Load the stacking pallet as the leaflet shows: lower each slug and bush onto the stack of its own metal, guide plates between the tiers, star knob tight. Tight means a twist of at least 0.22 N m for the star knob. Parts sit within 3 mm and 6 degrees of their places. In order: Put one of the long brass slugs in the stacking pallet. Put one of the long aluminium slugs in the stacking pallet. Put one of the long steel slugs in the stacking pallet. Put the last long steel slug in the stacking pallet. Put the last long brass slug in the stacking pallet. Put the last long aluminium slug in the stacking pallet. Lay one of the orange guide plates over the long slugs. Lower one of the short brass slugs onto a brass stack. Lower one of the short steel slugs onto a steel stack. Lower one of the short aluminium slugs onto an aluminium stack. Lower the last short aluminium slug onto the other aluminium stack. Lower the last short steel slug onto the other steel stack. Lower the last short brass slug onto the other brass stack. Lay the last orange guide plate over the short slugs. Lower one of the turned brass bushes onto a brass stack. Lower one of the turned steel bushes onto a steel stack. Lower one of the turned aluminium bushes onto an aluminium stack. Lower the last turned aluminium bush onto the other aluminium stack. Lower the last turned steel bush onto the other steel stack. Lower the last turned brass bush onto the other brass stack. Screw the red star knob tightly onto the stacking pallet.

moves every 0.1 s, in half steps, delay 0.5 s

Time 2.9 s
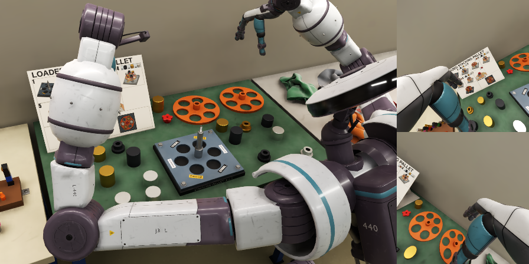C540 R560648563500600500447501585119t521487652i530630654m506630655e667658552 L442638455500600500554500416119t521514652i530370654m506370654e444674366

hold
B499502499
B496506497
B492512494
B488518490
B485523487
B482527485
B480531484
B479534482
B478536481
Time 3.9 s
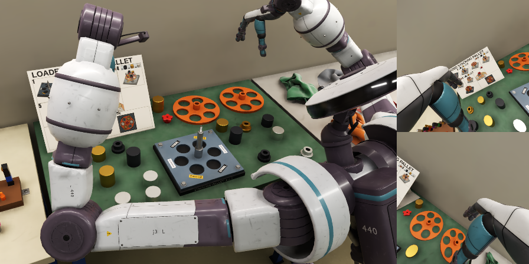C540 R561648560500600499448501586119t521487652i530630654m506630655e668658547 L441638454500600500553500415119t521514652i530370654m506370654e442674364

B477536480
B477536480
B478535481
B479532483
B481528485
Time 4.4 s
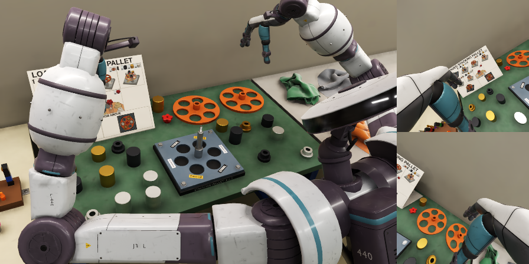C540 R563648545500600500454501589119t521487652i530630654m506630655e669658525 L437638446500600500547500412119t521514652i530370654m506370654e432674358

B484524486
B487520489
B491515492
B495509496
hold
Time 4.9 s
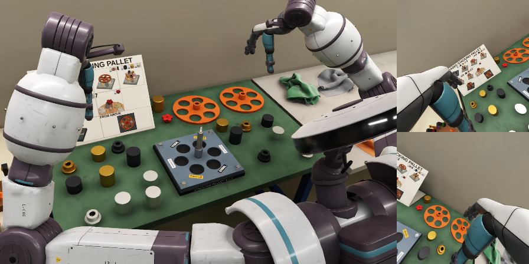C540 R564647529500600500460500592119t521487652i530630654m506630655e669658502 L432638439500600500541500409119t521514652i530370654m506370654e421674351

hold
hold
hold
hold
hold
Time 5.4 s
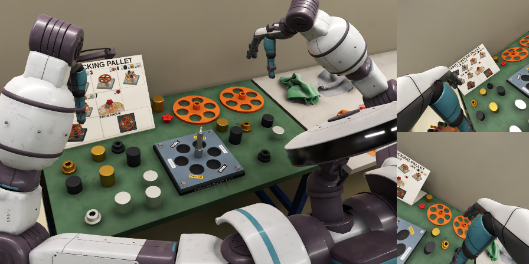C540 R564647523500600500462500593119t521487652i530630654m506630655e669658494 L430638437500600500539500408119t521514652i530370654m506370654e417674349

hold
hold
hold
hold
Li501500500m501500500
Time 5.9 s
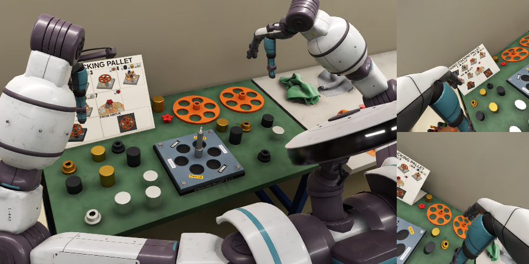C540 R565647523500600500462501593119t521487652i530630654m506630655e669658494 L430638437500600500539500408119t521514652i530370654m506370654e417674349

Li503500500m502500500
Lm503500500
Li503499500
hold
hold
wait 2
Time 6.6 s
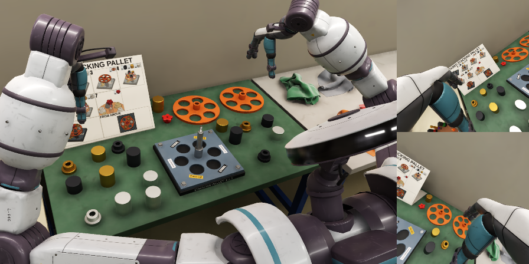C540 R565648524500600500462501593119t521487652i530630654m506630655e669658494 L430638437500600500539500408119t521514652i532371654m507370654e417674349

hold
Ri501500500m501500500
Ri503500500m502500500
Rm503500500
Ri503501500
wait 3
R500496500i500497501m500499500e504490498 L500496500i500501500m500501500e499492494
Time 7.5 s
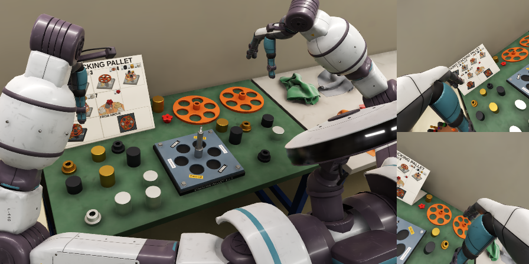C540 R565648524500600500462501593119t521486652i532629654m508630655e669658494 L430638437500600500539500408119t521514652i534370654m509370654e417674349

R498496499t500504501i500493501m500496500e509482497 L501496503t500496501i500504501m500504500e498486489
R497510498t500507501i500490501m500492500e516482494 L504510505t500493501i500507501m500508500e497486472
R492530497t500510501i500490500m500490500e526484491 L506532509t500490501i500509501m500510500e497490455
R488554497t500510501i500490500m500489500e528494490 L507554514500498500500t500490500i500511500m500511500e497488436
R487574498t500511500i500490500m500489500e523518494 L508572520t500489500i500511500m500511500e499486425
R484590499t500511500i500490500m500489500 L511586524501498498500t500489500i500510500m500511500
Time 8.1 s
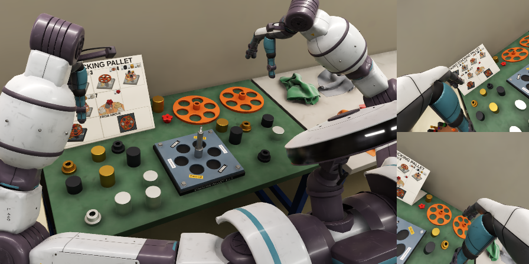C540 R565647524500600500462501593119t521487652i534627655m509629654e669656494 L430637437500600500539500408119t521513652i534372654m509371654e417673348

R482600498t500510500i500489500m500489500 L511598524503496499500t500489500i500510500m500511500
R482606498t500510500i500489500m500489500 L511604527t500489500i500511500m500511500
R482604495t500510500i500496500m500495500 L511602524501498498500t500499500i500499500m500501500
R482602495t500503500i500496500m500495500 L513600523501496498500t500491500i500503500m500504500
R482604495502500501500t500502500m500496500 L512600522t499500500m500501500e504510472
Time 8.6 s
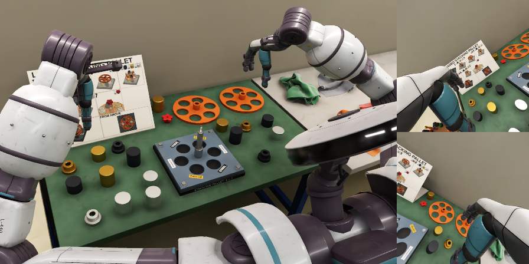C540 R562663523501600500462501593087t522504653i534610655m509612654e675658492 L432652441500600499540499408088t522497653i534388655m509388654e416670334

R483604496t500499500i500499500m500499500 L511600524t500496500m500505500e504510479
R483600496t500509499i500496499m500496499 L511600524500498500500t500498500i500504500m500504500e503516488
R487584498t499500500i500499500m500499500 L511600524500496500500t501491500i500504500
R489570498t500501500 L510596521503496499500t501478497i499510499m500509498
R494546498t500499500i500502500 L509582518t499500500i500502500m500501500
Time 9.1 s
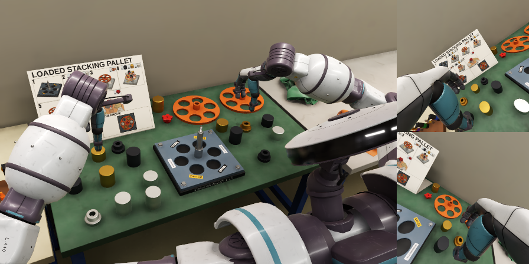C540 R557688522501600500462501593067t522514653i534601655m509602655e676669491 L435677447500600500543500410071t522487653i534395655m509396654e417675326

R497528498i500501500 L508564513502498501500t499506500i500499500
R500512500 L504544508
L502526504500500500500m500498500
L499512502
L500504500
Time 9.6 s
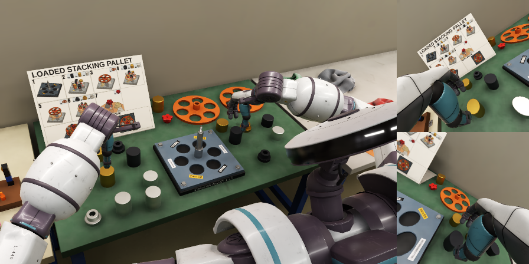C540 R554712521500600500462500593062t521516653i534599655m509600654e676681490 L438706454500600500545500411046t522471652i533405654m509405653e418681323

hold
hold
L497506501
L497514501
L497522501
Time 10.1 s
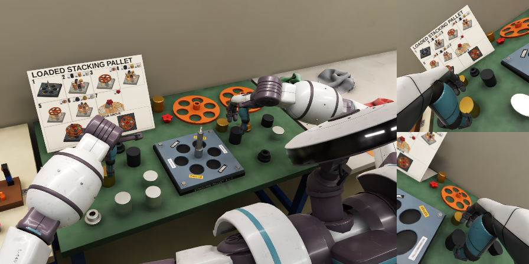C540 R554714521500600500462500593062t521517653i534599655m509600654e677682490 L438712455500600500546500411061t521483653i534401655m509401654e419683323

L499528502
L500528500
L500524500
L500514500
L500510500
hold
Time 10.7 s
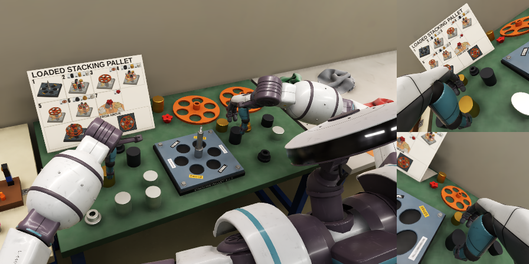C540 R554713521500600500462500593062t521517653i534599655m509600654e677682490 L438716455500600500546500411062t521483653i534401655m509401654e419684322

hold
hold
Lt501496500i500503500m500503500
Lt501492500i500507500m500507500
Lt500489500i500510500m500510500
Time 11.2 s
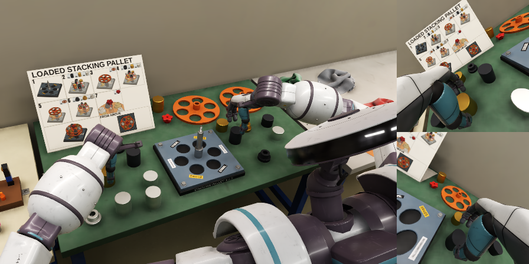C540 R554713521500600500462500593062t521517653i534599655m509600654e677682490 L438721455500600500546500411062t521483653i534401655m509401654e419684322

Lt500489500i500511500m500511500
Lt500499500i500501500m500501500
Lt501489498i499503499m500503499
Lt502477494i499509497m500508496
Lt503468491i499514496m500513495
L500494500t502470492i499513497
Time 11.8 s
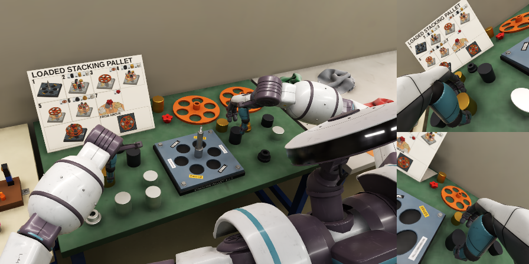C540 R554713521500600500462500593062t521517653i534599655m509600654e677682490 L438721455500600500546500411045t521475653i534410655m509410654e419684322

L502484501t502468491i498516497m499516496
L509472504
L527458506502498501500
L551450510502494501500i498517496
L573438513500492500500
L589440518500492500500
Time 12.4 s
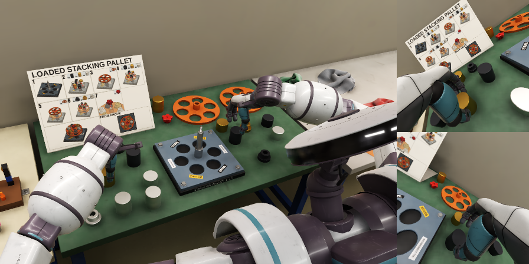C540 R553714521500600500462500593062t521517653i534599655m509600654e677682490 L438721455500600500546500411041t522472653i534411654m509410654e419684322

L598448519499490502500
R501500498 L602460520497490501500
L607468520500490500500
L611478521500490500500e519514619
L611488521499490502500e516478614
